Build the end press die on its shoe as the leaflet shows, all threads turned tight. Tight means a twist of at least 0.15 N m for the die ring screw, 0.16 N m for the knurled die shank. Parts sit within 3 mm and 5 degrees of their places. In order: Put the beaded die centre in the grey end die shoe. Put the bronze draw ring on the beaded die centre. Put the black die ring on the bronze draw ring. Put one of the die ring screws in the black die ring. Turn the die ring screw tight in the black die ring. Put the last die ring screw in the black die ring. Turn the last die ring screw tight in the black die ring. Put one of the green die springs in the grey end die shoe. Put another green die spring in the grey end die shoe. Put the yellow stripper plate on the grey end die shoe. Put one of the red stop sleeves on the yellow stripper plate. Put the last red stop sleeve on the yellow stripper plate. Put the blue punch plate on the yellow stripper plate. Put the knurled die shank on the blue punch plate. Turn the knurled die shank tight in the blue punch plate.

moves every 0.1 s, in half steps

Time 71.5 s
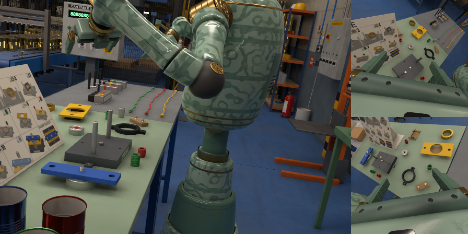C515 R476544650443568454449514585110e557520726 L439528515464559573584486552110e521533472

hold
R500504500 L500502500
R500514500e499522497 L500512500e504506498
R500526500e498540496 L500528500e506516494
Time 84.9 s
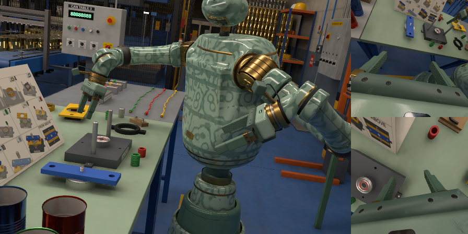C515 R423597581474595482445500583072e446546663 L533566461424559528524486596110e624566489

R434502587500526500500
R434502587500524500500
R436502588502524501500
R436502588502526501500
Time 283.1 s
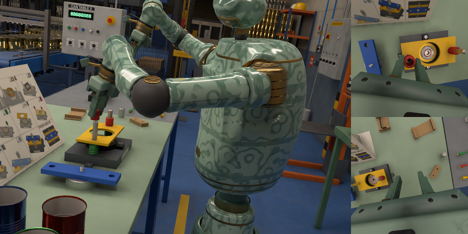C515 R457546614466594505513500599042e509520671 L445579525473595514544500590027e490544453

L506510501500500504500
L506514501
L504520500
L501530498e502506497
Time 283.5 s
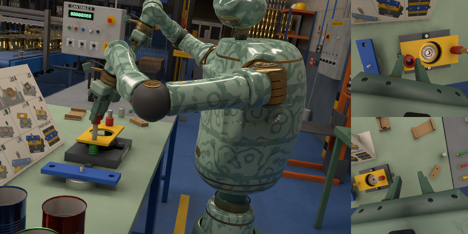C515 R457546614466594505513500599042e509520671 L446583525471595514544500590027e490546453

L501538498e503504495
L501546498e505514496
L503550499
L503540499
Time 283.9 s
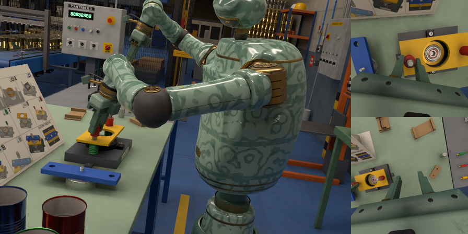C515 R457546614466594505513500599042e509520671 L446592525471595514544500590027e491550452

L502528501
L502514501
hold
hold
L501500498500500500515
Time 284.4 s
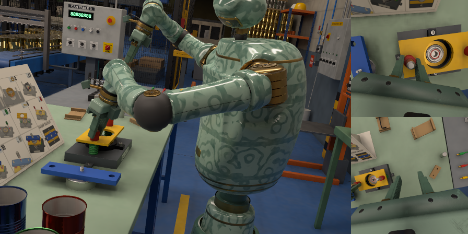C515 R457546614466594505513500599042e509520671 L446595525471595514544500590027e492552452

hold
hold
hold
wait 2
L505482499500500500534
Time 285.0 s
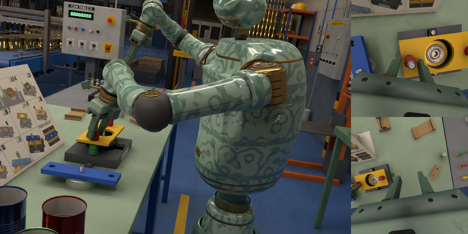C515 R457546614466594505513500599042e509520671 L446595525471595514544500590042e492552452

L513466494
L519464483500496500500
L526474469500490500500
L532488447500486500500
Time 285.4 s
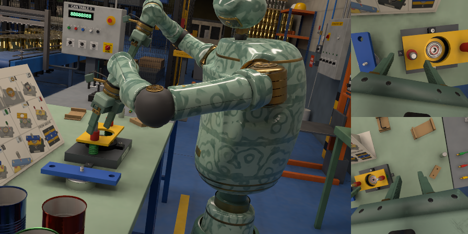C515 R457546614466594505513500599042e509520671 L450589521470595513541500591076e493548448

L531502425500482500500
L514514413500480500500
L494522408500478500500
L475522408499478502500
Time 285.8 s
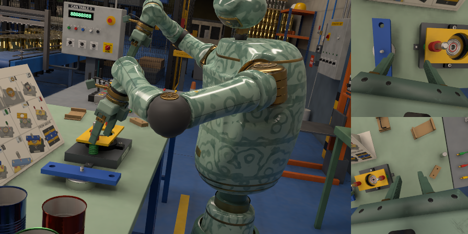C515 R457546614466594505513500599042e509520671 L453591503468594509527500596076e502549434

L464518411499478502500
L475516420499480502500
L492518432500484500500
L500518458499490502500
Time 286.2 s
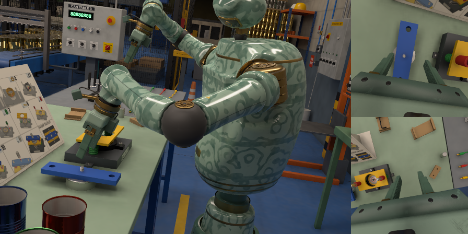C515 R457546614466594505513500599042e509520671 L448595488466594505514500599076e510551427

L502520480
L502514497
L502504501500500500500
hold
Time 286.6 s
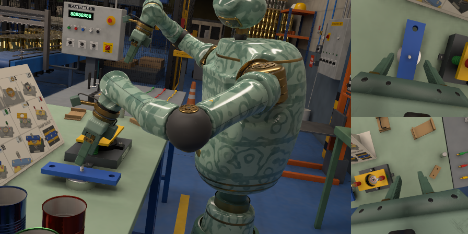C515 R457546614466594505513500599042e509520671 L448598484466594503511501599076e511552426

hold
L499518502500498500500
L496536502
L495542501
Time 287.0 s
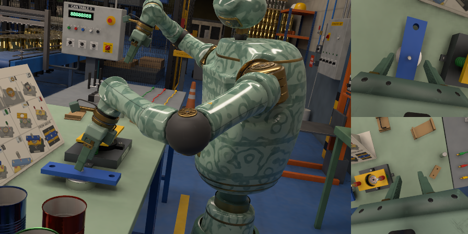C515 R457546614466594505513500599042e509520671 L447603484466594503510500599076e511554426

L495536501
L496530502
L497524501
L498514499
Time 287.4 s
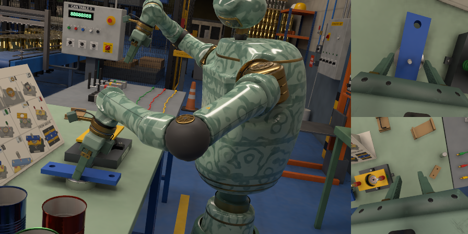C515 R457546614466594505513500599042e509520671 L446609485466594503510500599076e511558428

hold
hold
hold
L502498501500500500460
L502498501500500500460
